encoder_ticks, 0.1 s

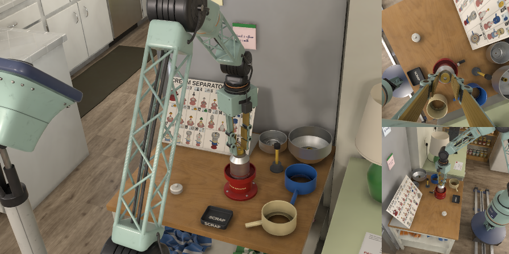R joints 30 28 109 0 43 -61, 637 -347 952, 0 0 -100, 52 -86 0, 41. Torso joints 24. Base. Camera -825 -172 1992, 84 0 -54, -6 -100 -8
2386,2369,3286,2047,2539,1356,41,24,0,0,2048

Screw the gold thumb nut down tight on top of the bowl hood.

2386,2369,3285,2047,2539,1320,41,24,0,0,2048
